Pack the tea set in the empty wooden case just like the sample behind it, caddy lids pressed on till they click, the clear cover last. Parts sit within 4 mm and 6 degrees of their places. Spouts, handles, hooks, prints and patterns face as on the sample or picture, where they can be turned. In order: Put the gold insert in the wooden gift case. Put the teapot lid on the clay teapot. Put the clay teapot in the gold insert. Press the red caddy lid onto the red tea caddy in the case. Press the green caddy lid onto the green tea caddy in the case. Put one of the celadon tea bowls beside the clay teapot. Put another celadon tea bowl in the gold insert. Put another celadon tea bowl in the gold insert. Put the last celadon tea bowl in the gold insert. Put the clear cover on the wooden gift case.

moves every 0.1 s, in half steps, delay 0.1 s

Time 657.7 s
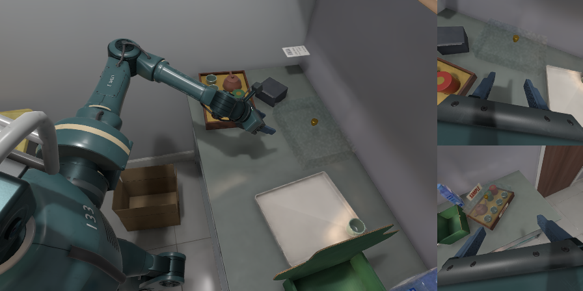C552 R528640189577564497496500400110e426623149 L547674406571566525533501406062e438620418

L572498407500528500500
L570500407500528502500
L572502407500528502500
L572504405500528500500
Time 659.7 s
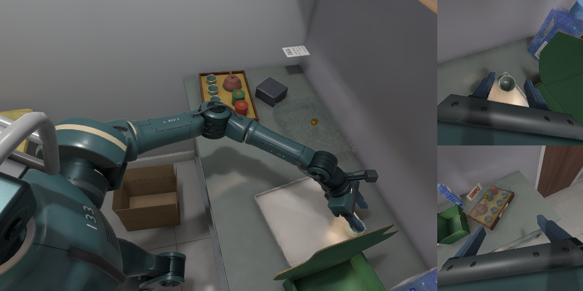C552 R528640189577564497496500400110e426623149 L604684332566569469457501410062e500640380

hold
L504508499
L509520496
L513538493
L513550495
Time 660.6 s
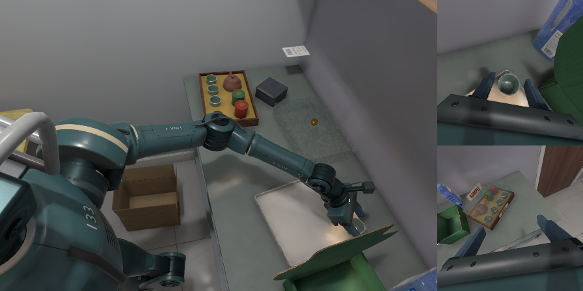C552 R528640189577564497496500400110e426623149 L607697331566569469457501410062e502645374

hold
hold
L500500500
L500500500500500500495
hold
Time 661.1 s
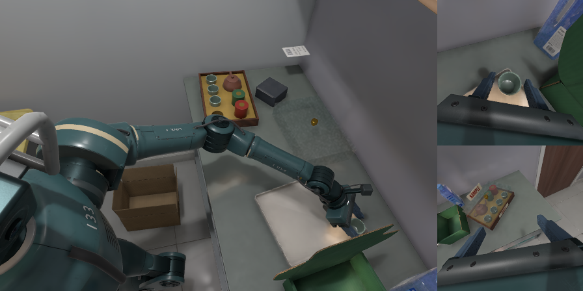C552 R528640189577564497496500400110e426623149 L607698331566569469457501410062e502647373

L500500500500500500495
L500500500500500500495
L500500500500500500495
L500500500500500500495
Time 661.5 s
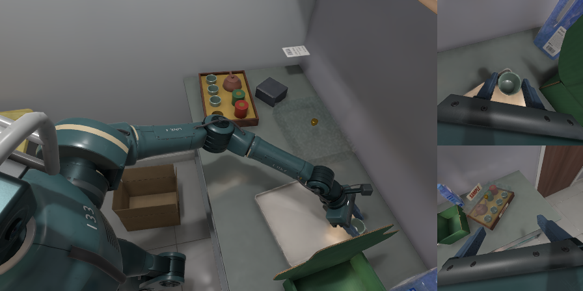C552 R528640189577564497496500400110e426623149 L607698331566569469457501410052e502647373

L500500500500500500495
L500500500500500500495
hold
L500500500500500500495
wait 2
L498486500
L495468505
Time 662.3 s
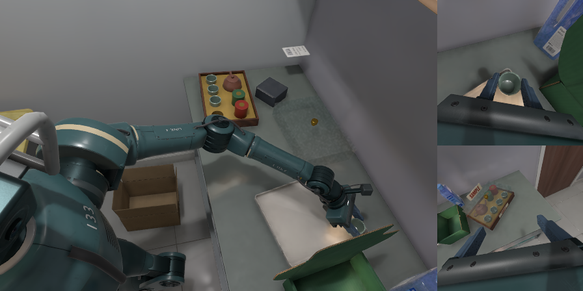C552 R528640189577564497496500400110e426623149 L607698330566569469457501410046e502647373

L484444520500494500500
L469432536500488500500
L452436557500480500500
L440448570500476500500
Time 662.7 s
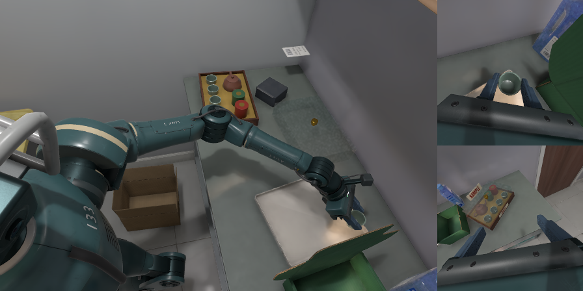C552 R528640189577564497496500400110e426623149 L603688334567569472461501408046e499642381

L433462580500474500500
L429470583500472500500
L430478585498472500500e435476565
L428480587498472500500
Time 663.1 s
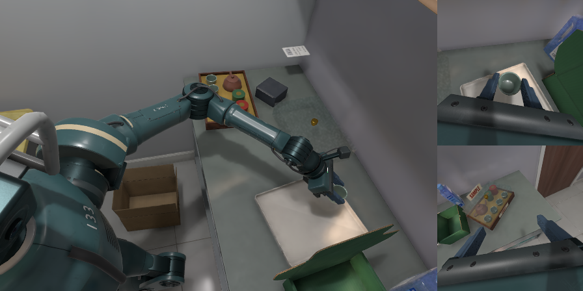C552 R528640189577564497496500400110e426623149 L590679350572568486479501402046e487637397

L426484587500472500500
L424490586500470500500
L426492585500470500500
L426494587500470502500
